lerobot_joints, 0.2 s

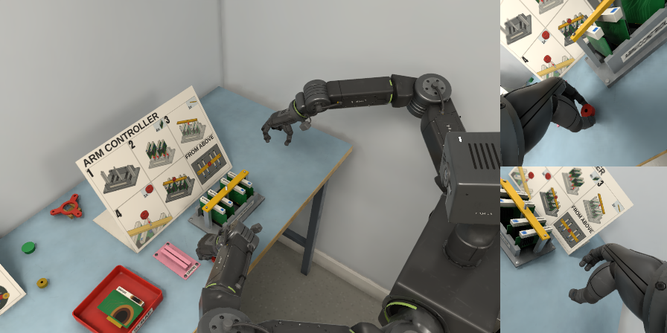R joints 121 48 -117 93 -88 53 -150, 606 -217 1001, 0 0 -100, 96 28 0, 44, tips 13 11 104, 20 68 105, 5 68 105, -8 34 55, -18 33 50. L joints 107 43 -118 111 57 -58 81, 554 150 869, 0 -1 -100, -100 0 0, 11, tips 13 -22 104, 14 -54 105, 5 -37 58, -8 -33 52, -17 -33 47. Torso joints 623. Base. Camera 119 593 1818, 42 -58 -70, -81 -59 1
{"right_j1.pos": 120.9, "right_j2.pos": 47.8, "right_j3.pos": -116.7, "right_j4.pos": 92.9, "right_j5.pos": -87.7, "right_j6.pos": 52.8, "right_j7.pos": -150.4, "right_grip.pos": 55, "right_thumb_x.pos": 12.8, "right_thumb_y.pos": 10.9, "right_thumb_z.pos": 103.9, "right_index_x.pos": 19.8, "right_index_y.pos": 67.6, "right_index_z.pos": 105.2, "right_middle_x.pos": 4.9, "right_middle_y.pos": 68.2, "right_middle_z.pos": 105.0, "right_ring_x.pos": -8.4, "right_ring_y.pos": 34.1, "right_ring_z.pos": 55.2, "right_little_x.pos": -18.3, "right_little_y.pos": 32.6, "right_little_z.pos": 50.3, "left_j1.pos": 107.1, "left_j2.pos": 42.5, "left_j3.pos": -118.2, "left_j4.pos": 110.5, "left_j5.pos": 57.3, "left_j6.pos": -58.4, "left_j7.pos": 81.3, "left_grip.pos": 13, "left_thumb_x.pos": 13.1, "left_thumb_y.pos": -22.2, "left_thumb_z.pos": 104.3, "left_index_x.pos": 13.5, "left_index_y.pos": -54.1, "left_index_z.pos": 105.4, "left_middle_x.pos": 5.2, "left_middle_y.pos": -36.8, "left_middle_z.pos": 58.4, "left_ring_x.pos": -8.3, "left_ring_y.pos": -33.4, "left_ring_z.pos": 52.3, "left_little_x.pos": -17.3, "left_little_y.pos": -32.9, "left_little_z.pos": 47.3, "t1.pos": 623.2, "forward.pos": 0.0, "left.pos": 0.0, "turn_left.pos": 0.0}

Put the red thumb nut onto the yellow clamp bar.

{"right_j1.pos": 121.0, "right_j2.pos": 47.8, "right_j3.pos": -116.7, "right_j4.pos": 92.9, "right_j5.pos": -87.7, "right_j6.pos": 52.8, "right_j7.pos": -150.4, "right_grip.pos": 55, "right_thumb_x.pos": 12.9, "right_thumb_y.pos": 11.0, "right_thumb_z.pos": 103.9, "right_index_x.pos": 19.8, "right_index_y.pos": 67.0, "right_index_z.pos": 105.0, "right_middle_x.pos": 4.8, "right_middle_y.pos": 67.4, "right_middle_z.pos": 104.9, "right_ring_x.pos": -8.4, "right_ring_y.pos": 34.0, "right_ring_z.pos": 54.7, "right_little_x.pos": -18.1, "right_little_y.pos": 33.0, "right_little_z.pos": 49.9, "left_j1.pos": 111.0, "left_j2.pos": 43.1, "left_j3.pos": -116.3, "left_j4.pos": 110.9, "left_j5.pos": 62.7, "left_j6.pos": -60.6, "left_j7.pos": 77.9, "left_grip.pos": 0, "left_thumb_x.pos": 13.9, "left_thumb_y.pos": -34.3, "left_thumb_z.pos": 101.5, "left_index_x.pos": 15.0, "left_index_y.pos": -42.1, "left_index_z.pos": 102.1, "left_middle_x.pos": 5.2, "left_middle_y.pos": -36.8, "left_middle_z.pos": 55.4, "left_ring_x.pos": -8.3, "left_ring_y.pos": -33.5, "left_ring_z.pos": 51.2, "left_little_x.pos": -17.3, "left_little_y.pos": -32.7, "left_little_z.pos": 46.0, "t1.pos": 623.1, "forward.pos": -0.1, "left.pos": 0.1, "turn_left.pos": 0.0}
